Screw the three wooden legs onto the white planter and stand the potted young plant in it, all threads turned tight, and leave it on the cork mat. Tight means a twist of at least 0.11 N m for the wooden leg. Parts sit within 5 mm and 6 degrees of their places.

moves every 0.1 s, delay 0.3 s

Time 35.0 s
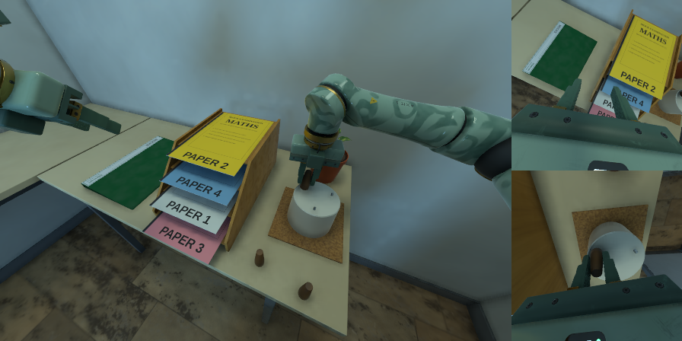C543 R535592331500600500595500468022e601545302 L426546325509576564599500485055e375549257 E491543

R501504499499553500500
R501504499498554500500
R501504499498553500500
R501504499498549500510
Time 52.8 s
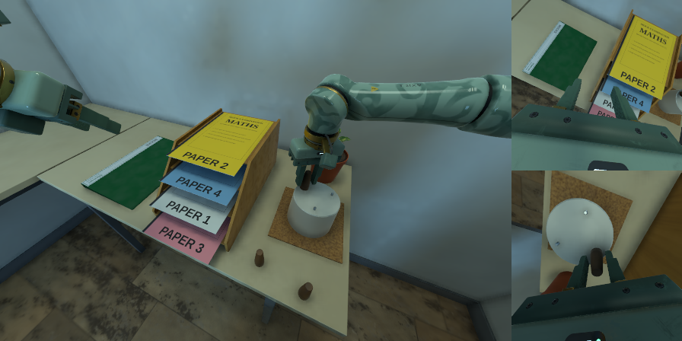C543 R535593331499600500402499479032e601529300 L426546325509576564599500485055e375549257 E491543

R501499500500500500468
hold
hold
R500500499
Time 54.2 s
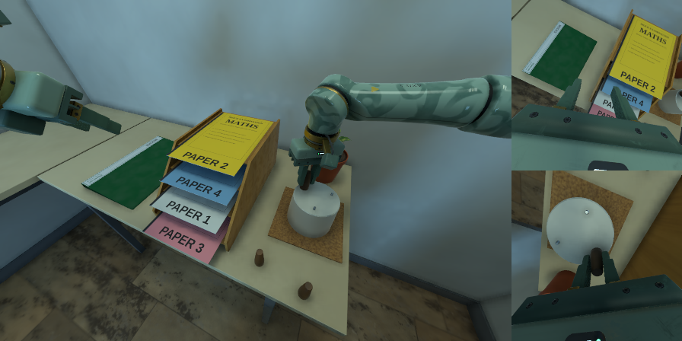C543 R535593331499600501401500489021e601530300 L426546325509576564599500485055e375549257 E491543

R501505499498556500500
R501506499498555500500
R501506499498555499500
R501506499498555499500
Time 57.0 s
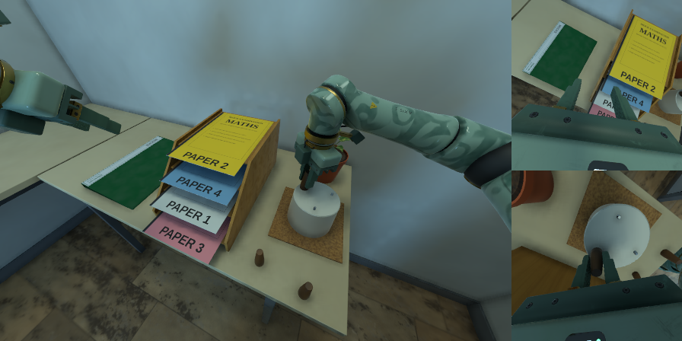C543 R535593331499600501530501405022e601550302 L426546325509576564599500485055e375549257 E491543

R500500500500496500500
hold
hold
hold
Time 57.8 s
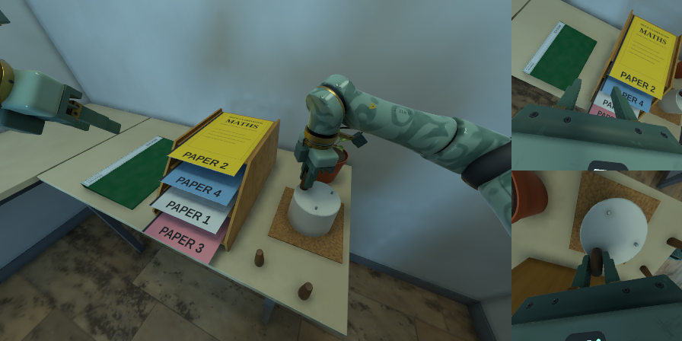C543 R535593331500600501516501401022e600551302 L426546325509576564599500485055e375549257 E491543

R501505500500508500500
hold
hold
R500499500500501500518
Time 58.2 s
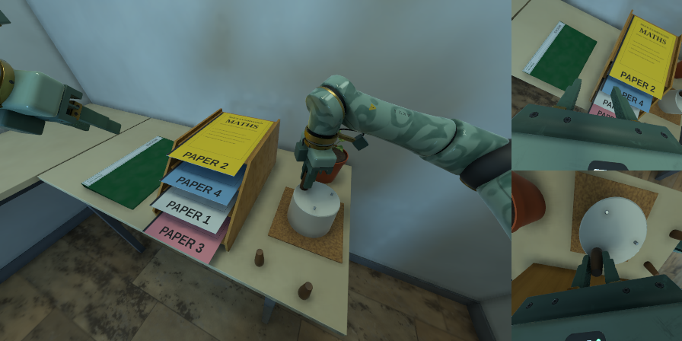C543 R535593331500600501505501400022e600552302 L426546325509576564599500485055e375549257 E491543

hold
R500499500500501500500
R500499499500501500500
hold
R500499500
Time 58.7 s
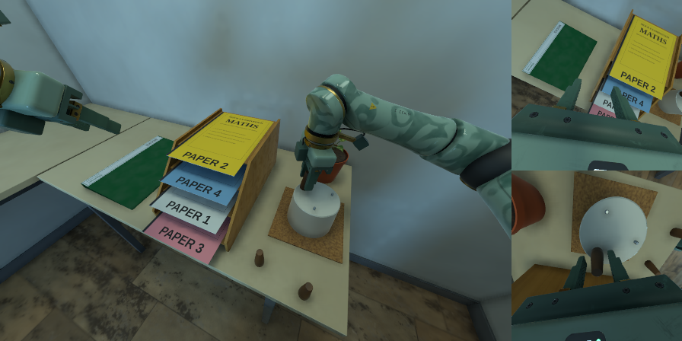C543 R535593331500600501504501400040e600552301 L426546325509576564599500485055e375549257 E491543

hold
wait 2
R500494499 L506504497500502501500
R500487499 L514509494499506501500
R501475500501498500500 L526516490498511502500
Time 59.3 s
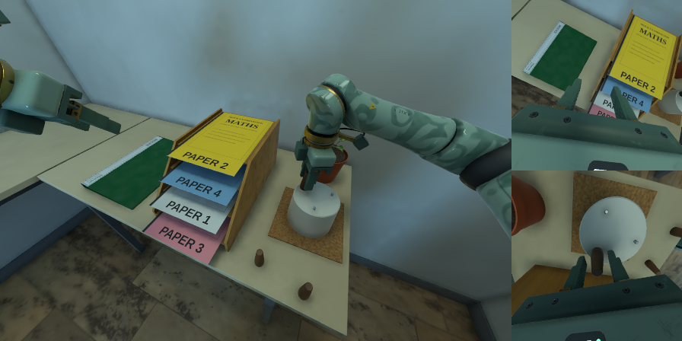C543 R535592331500600501503501400040e600552302 L426546325509576564599500485055e375549257 E491543

R501465502502494501500 L537523486498515504500
R503462506506481502500 L545528482499519505500
R506464511511468502500 L549531479500521504500
R507470513515462502500 L550531478501522504500
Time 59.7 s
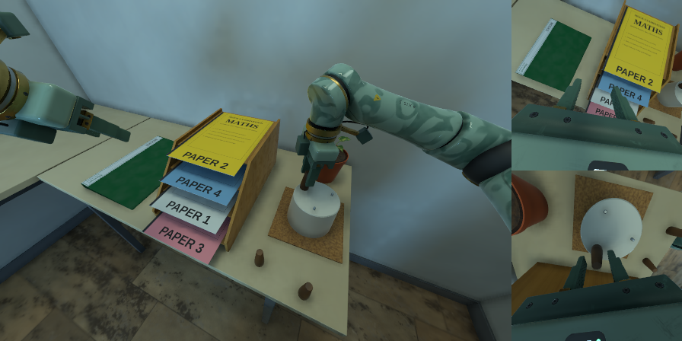C543 R535584331499600502506502400040e600545302 L434551322515578561596503474055e377552259 E491543

R507475514517460500508 L550531477502523504500
R507477514518459497500 L549531475502523504500e518523514
R506477514519459496507 L547532473501524504500
R506477513519460494500 L546532471500525503500
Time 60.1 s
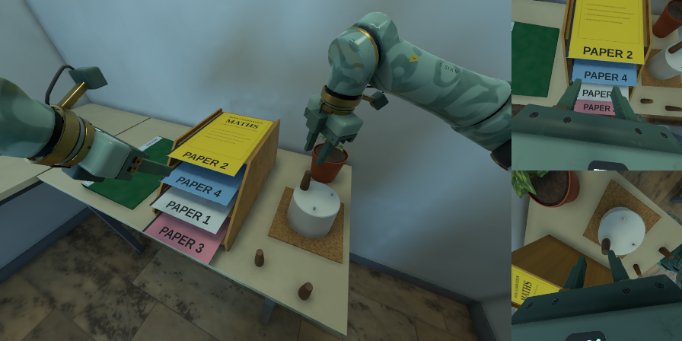C543 R537571336493599515544516412040e604539299 L453563314526579556585509449055e381558264 E491543

R507477513520462491500 L546532470498526502500
R507476514522463489500 L546533468496528501500
R507476514522464488500 L544533467494529500500
R507478512521467487500 L539530468492528499500
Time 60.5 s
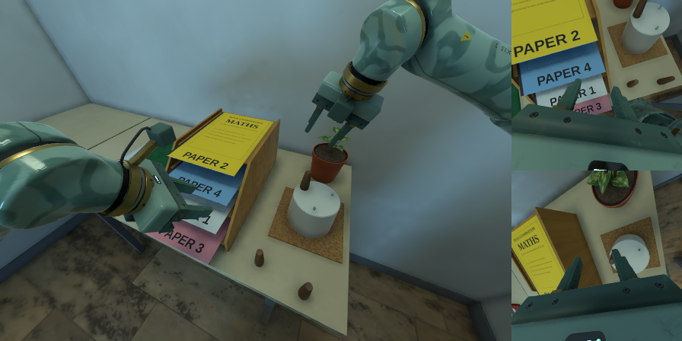C543 R539561342484593534587529461055e610535294 L474578303539580546561515422055e389567270 E491543

R506481510520472488500 L533525471491525499500
R504485508515480491500 L523518479493519498500
R502491505509488494500 L513511487495511498500
R500495502504494497500 L505505494498505499500
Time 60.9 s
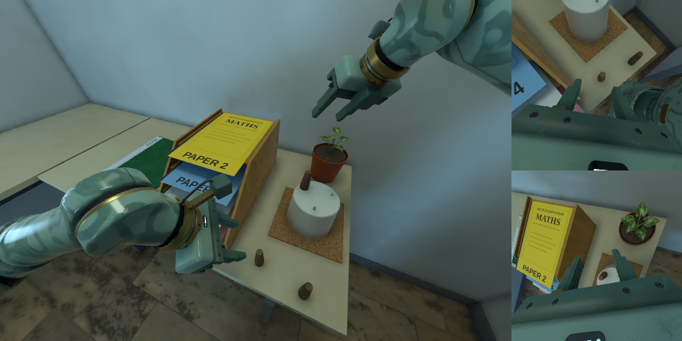C543 R542551348477583551597515520055e615534289 L493592289553583519523508403055e399577273 E491543

hold
hold
R501500499500501500500
hold
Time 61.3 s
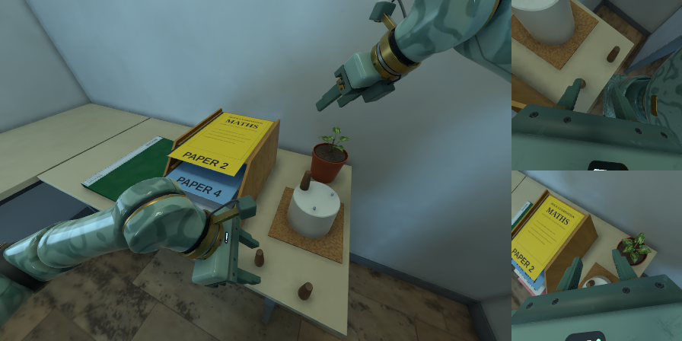C543 R543547350473577558591500542055e617534287 L500598283557582502504500400055e404582274 E491543

B500500499
B500501491
B499504477
B498506461
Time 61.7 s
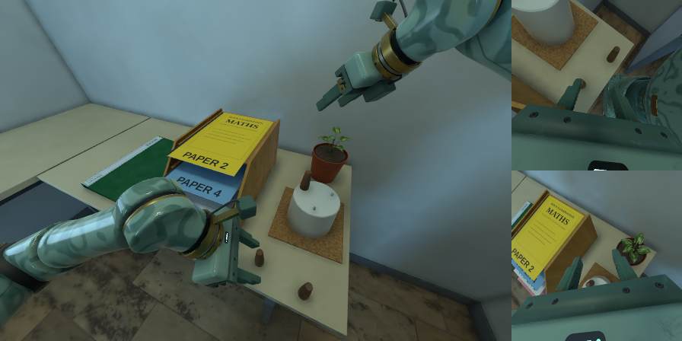C543 R544547350473577558591500542055e617534287 L500598283557582502503500400055e404582274 E491543

R500499499 B497508447
B497510438
B497511433
L500500499 B497510433
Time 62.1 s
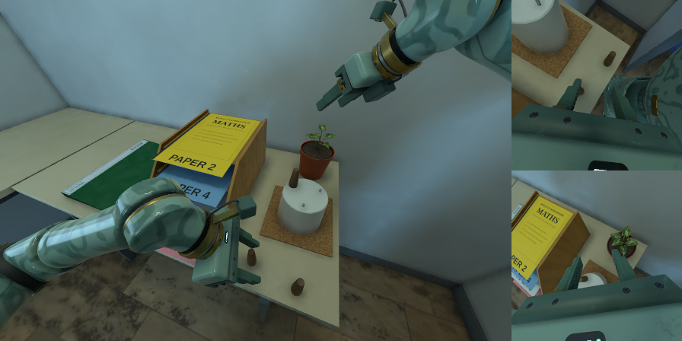C543 R544547350473577558591500542055e616534289 L500598283557582502504500400055e403582272 E491543

B497509437
B498508445
B498507458
B499504473
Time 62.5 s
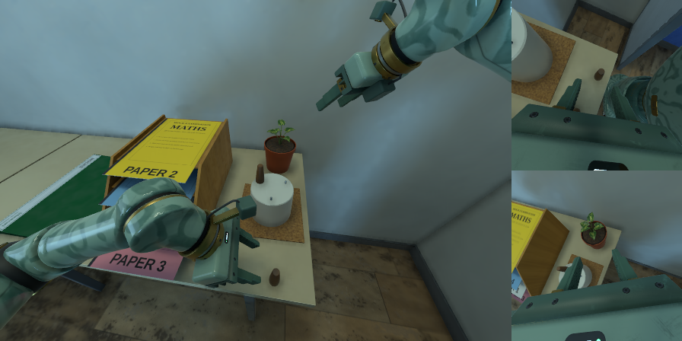C543 R544547351473577558591500542055e616534290 L500598283557582502504500400055e402582271 E491543

B499502488
hold
hold
hold
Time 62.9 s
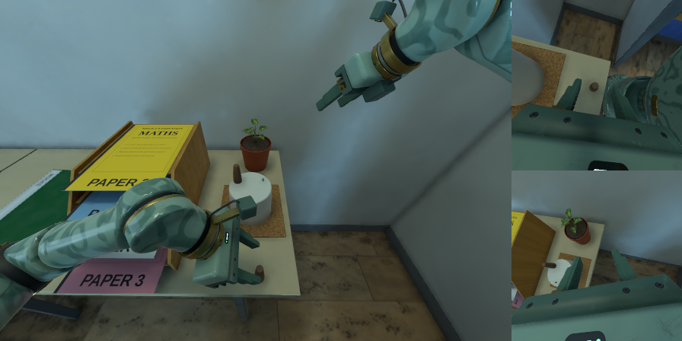C543 R544547351473577558591500542055e617534288 L500598283557582502504500400055e404582274 E491543

hold
E500502
E500514
E499532
E499543
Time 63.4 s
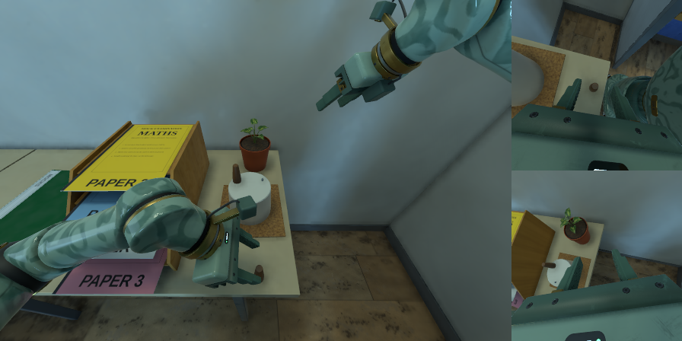C543 R544547351473577558591500542055e617534287 L500598283557582502504500400055e404582274 E491543

E499536
hold
hold
hold
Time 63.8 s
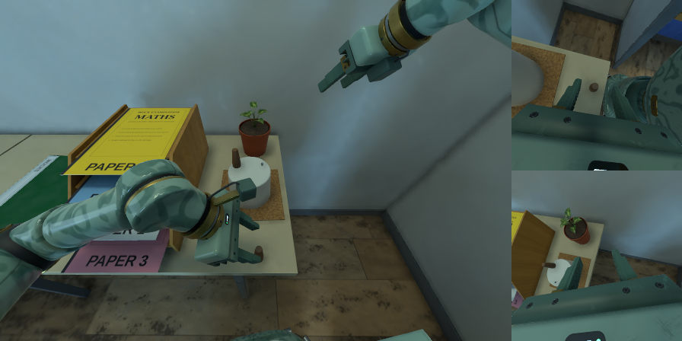C549 R543545351473577558591500542055e617532288 L500596283557582502504500400055e404580274 E490549

hold
hold
hold
L500504499500500500497
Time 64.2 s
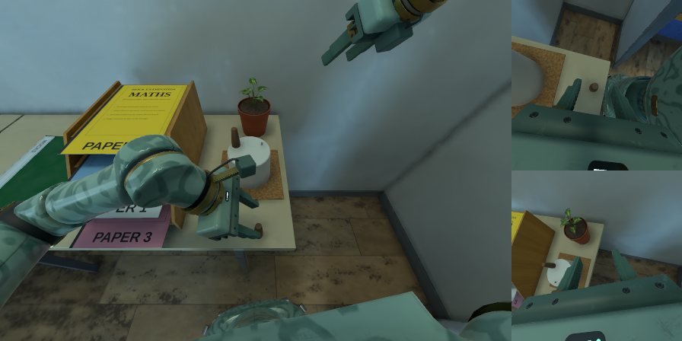C553 R543543352473577558591500542055e617530288 L500594284557582503504500400055e404578275 E490553

L501510499500500500492
L503519500
L505526500
L508530499
L511530500
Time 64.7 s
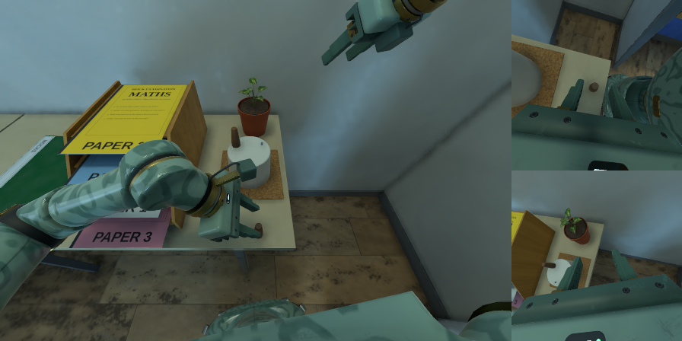C553 R543543352473577558591500542055e617530288 L500597284557582502504500400047e404580274 E490553

L510523500
L507515500
L504508499500500500500
L503504499
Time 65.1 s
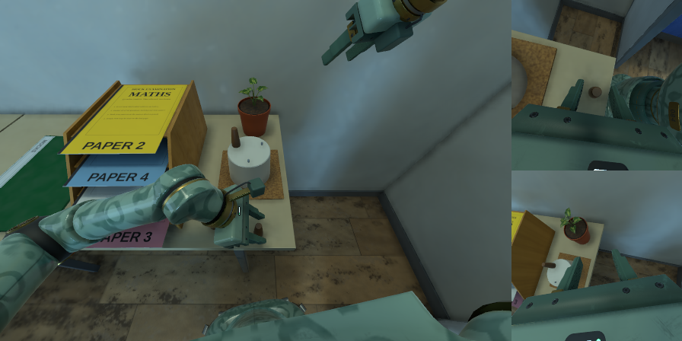C553 R543543352473577558591500542055e617530288 L504611284557582502504500400047e405586270 E490553

hold
hold
hold
hold
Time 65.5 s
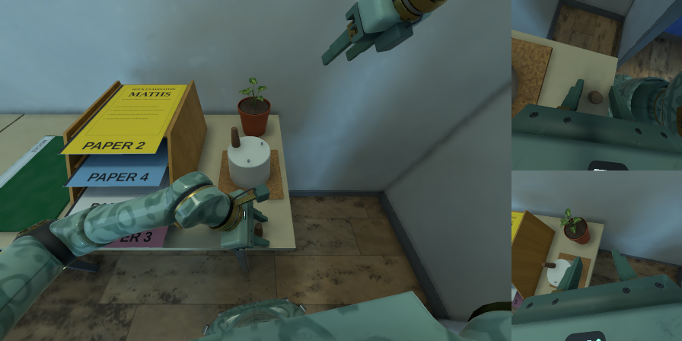C553 R543543352473577558591500542055e617530288 L506614284557582502504500400047e407589269 E490553

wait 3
L500499500500500500486
L500499501500500500460
L500499501500500500461
hold
hold
L500499499
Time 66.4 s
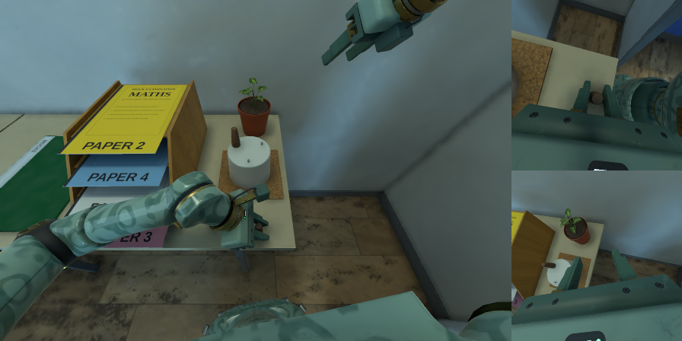C553 R543543352473577558591500542055e617530288 L506614284557582502504500400020e407588270 E490553

L500495499
L499489500
L499478500
L500469501500499500500
L500462510500496501500
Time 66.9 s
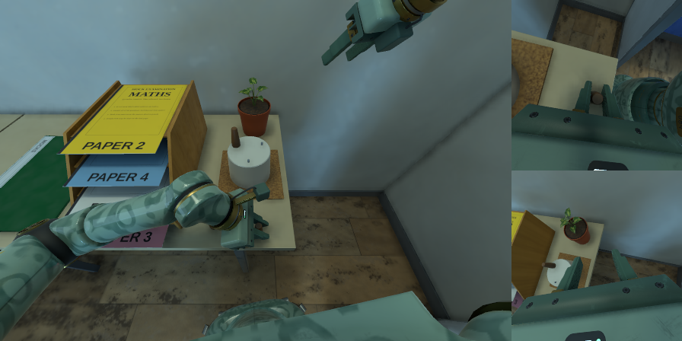C553 R543543352473577558591500542055e617530288 L506613284557582502504500400020e407588270 E490553

L498459521500491501500
L497464535500485501500e509479517
L497470548500480502500
L497474553500478501500
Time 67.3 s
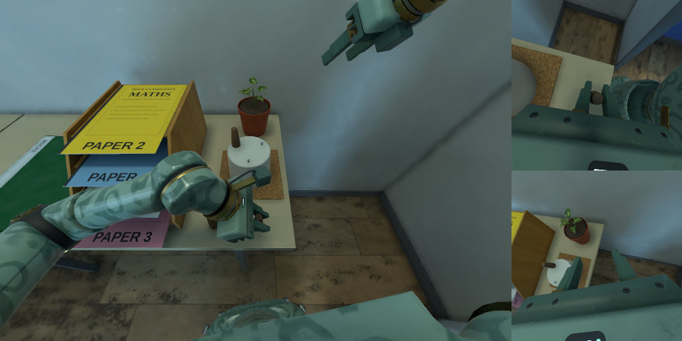C553 R543543352473577558591500542055e617530289 L506598288556583505508500400020e409578278 E490553

L496474553500478500500
L495473553501479500500
L495474553502479500500
L495475553502480499500e511472511
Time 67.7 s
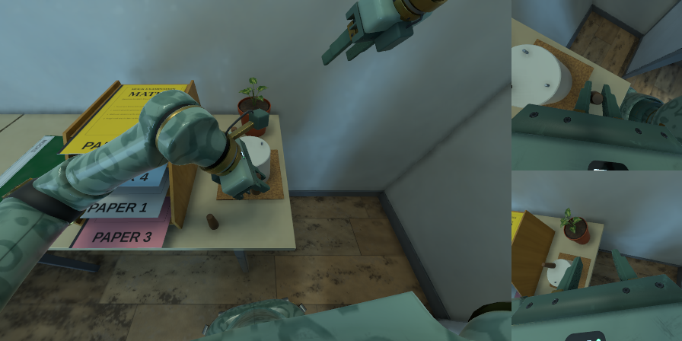C553 R543543352473577558591500542055e617530288 L504586305552584518533499406020e412571283 E490553

L495477550502481499500e510473510
L496489536502487499500e506482506
L498502519502493500500e501492502
L499506508e499498499
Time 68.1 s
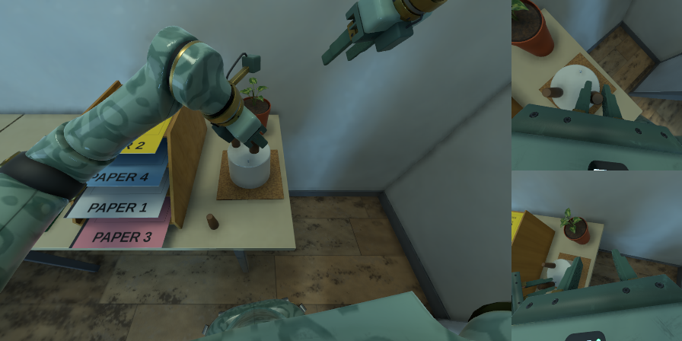C553 R543543352473577558591500542055e617530288 L502575328544583533560499420020e417560288 E490553

L499505501
L499503499
hold
hold
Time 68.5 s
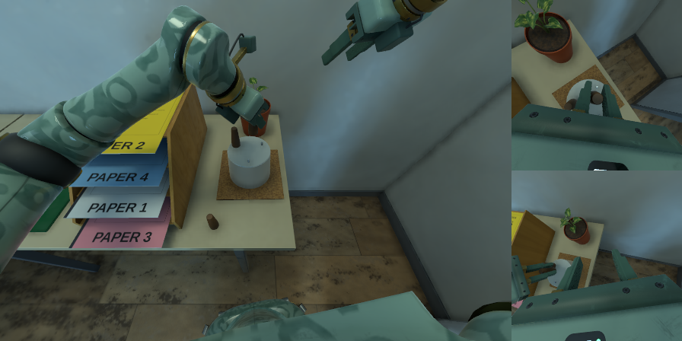C553 R543543352473577558591500542055e617530288 L502573339540583540570500429020e419555290 E490553

hold
hold
L504502501
L507506503
L511511506
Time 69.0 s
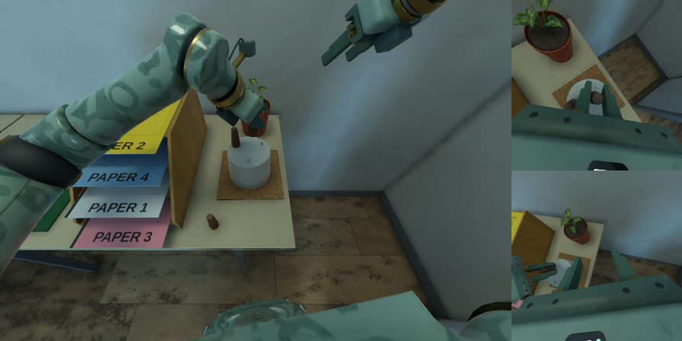C553 R543544352473577558591500542055e617530288 L501574339540583540570500429020e418556290 E490553

L514515507
L512516505e509505502
L507514503e502501501
L503509501
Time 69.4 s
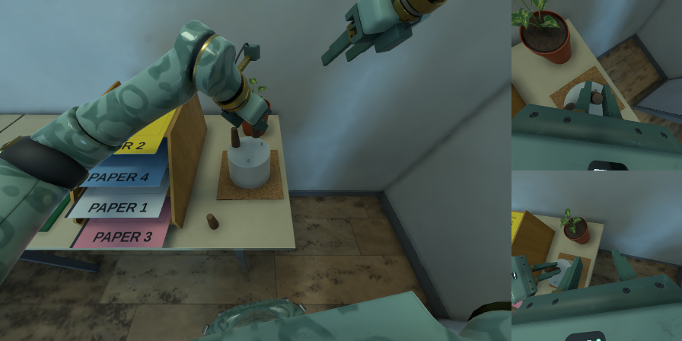C553 R543544352473577558591500542055e617530288 L504577341540583540570500429020e421557290 E490553

L501504500
hold
hold
hold
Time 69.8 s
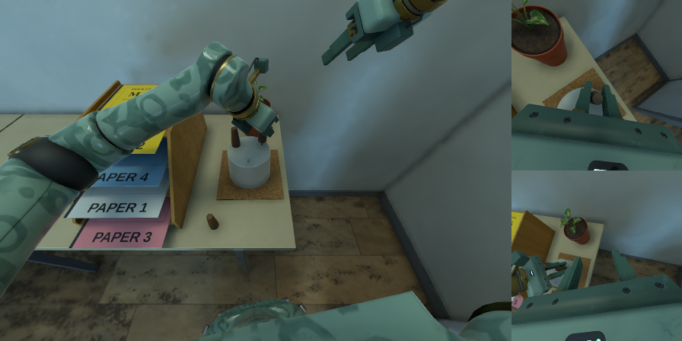C553 R543543352473577558591500542055e617530288 L508583342540583540570500429020e424558291 E490553

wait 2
L499501499
L499503499
L499504499
L500503499
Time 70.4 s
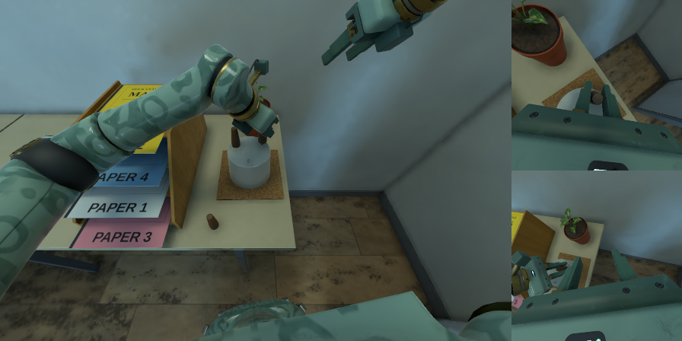C553 R543543352473577558591500542055e617530288 L508584343540583540570500429020e424558291 E490553

L500502499
L500501499
L500501499
L500502499
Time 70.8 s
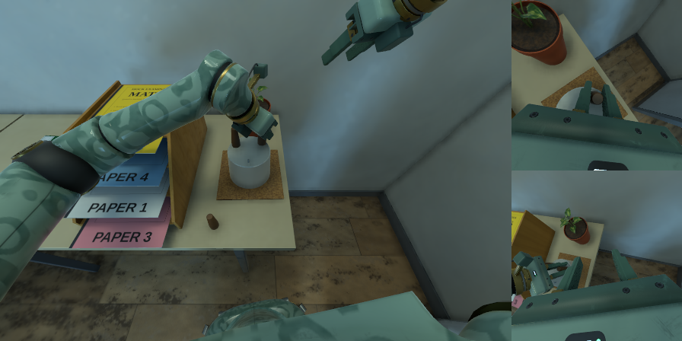C553 R543543352473577558591500542055e617530288 L508585342540583540570500429020e423559290 E490553

L500502500
L500502500
hold
hold
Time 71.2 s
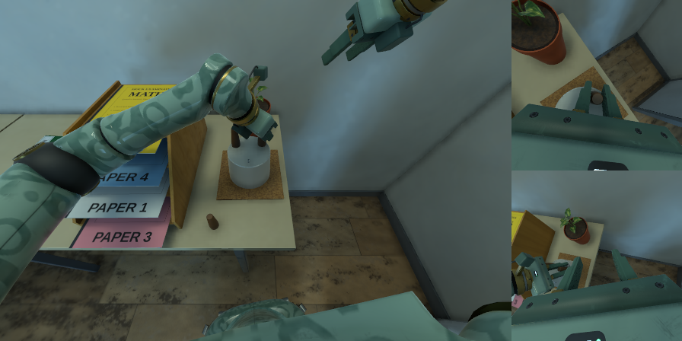C553 R543543352473577558591500542055e617530288 L508586342540583540570500429020e423560290 E490553

hold
hold
L500499500
hold
hold
L500499499
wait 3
L500499499501500501500
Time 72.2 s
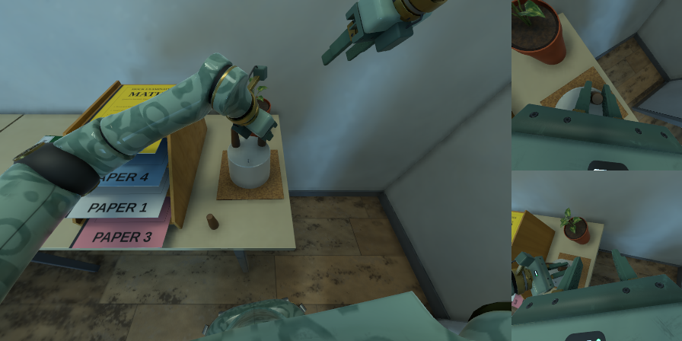C553 R543543352473577558591500542055e617530288 L507586342540583540570500429020e423560290 E490553

hold
hold
L500499500
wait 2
L500500500
L500501500
L500502499
L500503499
hold
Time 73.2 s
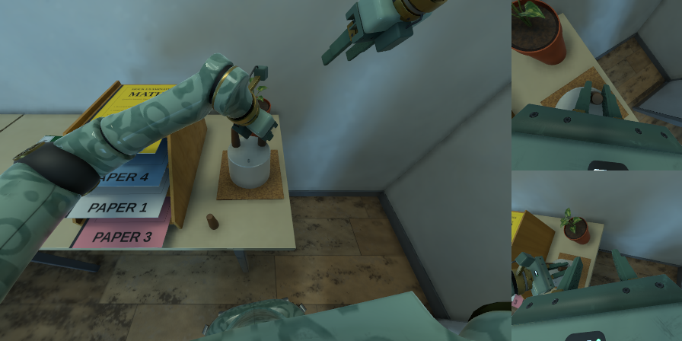C553 R543543352473577558591500542055e617530289 L508586343540583540570501429020e423560290 E490553

hold
L500502499
hold
L500502500
hold
L501502499
L502502498
L501502498
L500502498
L499502498
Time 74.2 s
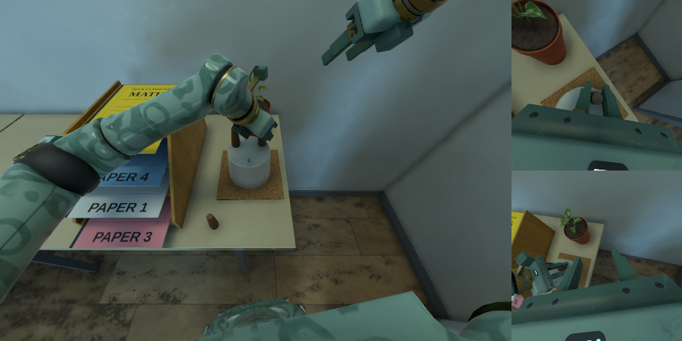C553 R543543352473577558591500542055e617530289 L508586343540582540570501429020e423560290 E490553

L499502498
L499502498
L498502499
L498502500
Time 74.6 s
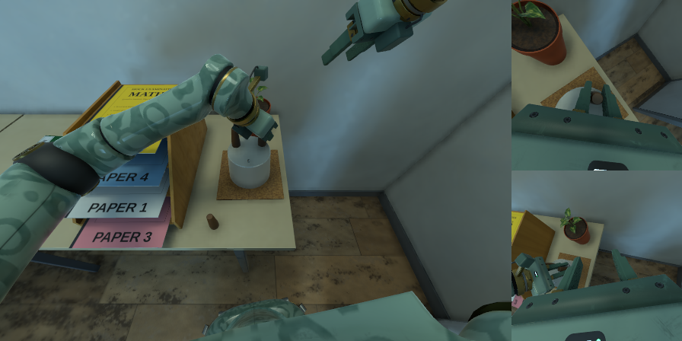C553 R543543352473577558591500542055e617530288 L508586342540582541570501429020e423560290 E490553

hold
L500501501
L500502500
hold
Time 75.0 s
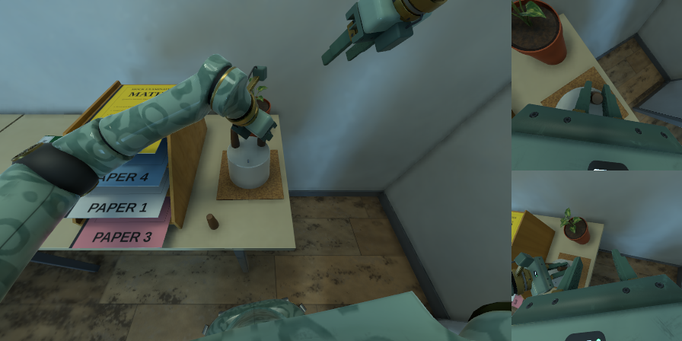C553 R543543352473577558591500542055e617530288 L507586342540582540570501429020e423560290 E490553

hold
L500503500
hold
L501502501
hold
L502502502
L503502501
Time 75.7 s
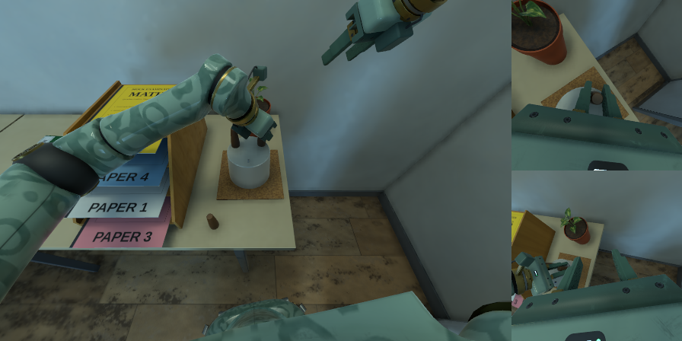C553 R543543352473577558591500542055e617530289 L507586343540582540570501429020e423560290 E490553

hold
hold
L501502498
hold
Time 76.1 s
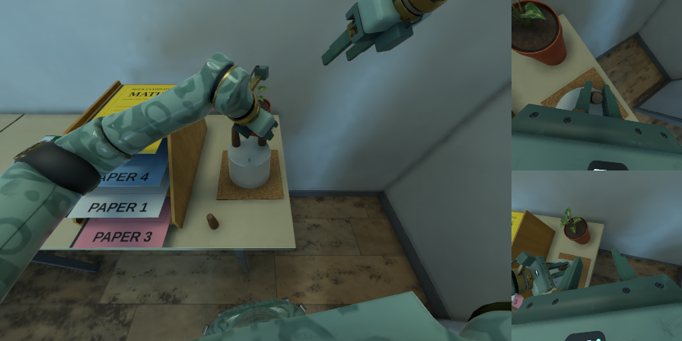C553 R543543352473577558591500542055e617530289 L508586343539583540570501429020e424560291 E490553

L501502498
L500503497
L500502496
hold
